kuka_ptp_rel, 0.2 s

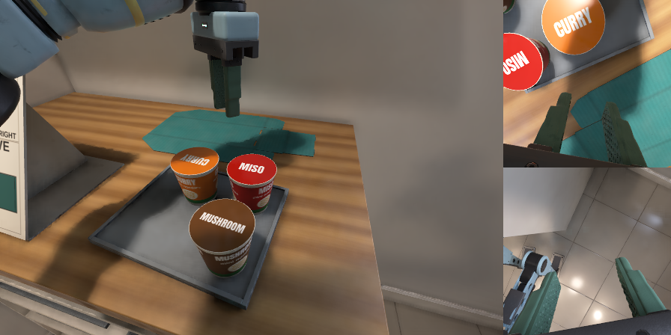R joints 43 83 37 133 116 -113 23, 327 -384 953, 16 15 -97, 44 -89 -6, 58. L joints 149 7 -83 55 106 -113 -3, 585 61 1022, -6 1 -100, 82 57 -4, 33. Torso joints 248. Base. Head 3 38. Camera 248 4 1160, 79 4 -62, 5 -100 0

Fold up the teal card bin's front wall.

R: PTP_REL {A1 -5.56, A2 -6.28, A3 -0.65, A4 4.19, A5 -8.50, A6 5.72, A7 -6.99}
R: GRIP(49.6)
L: PTP_REL {A1 -0.99, A2 1.65, A3 -2.72, A4 -0.31, A5 0.38, A6 2.10, A7 -16.71}
L: GRIP(17.3)
